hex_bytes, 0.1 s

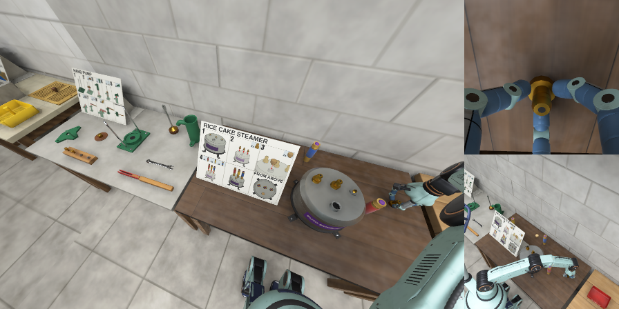R 748 695 238, -1 100 0, 74 0 67, 27, tips 0 -21 146, 19 11 146, -19 11 147. Base. Camera 723, 0 81 59, 100 0 0

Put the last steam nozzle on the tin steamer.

800800800800800800DE680080F8007F37F98018137F9800800800800
